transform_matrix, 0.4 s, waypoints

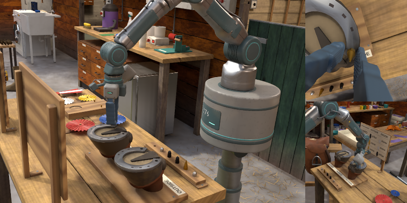R 654 86 136, -1 0 -100, -46 -89 1, 22. Base. Camera 1004 1180 622, -40 -85 -34, -91 40 5
matrix: 0.886 -0.464 -0.005 0.654 -0.464 -0.886 -0.004 0.086 -0.003 0.006 -1.000 0.136; gripper: 0.022
base: 0.000 0.000 0.000

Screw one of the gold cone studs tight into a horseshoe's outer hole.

matrix: 0.970 -0.242 -0.006 0.657 -0.242 -0.970 -0.005 0.089 -0.004 0.007 -1.000 0.135; gripper: 0.001
base: 0.001 0.001 0.000
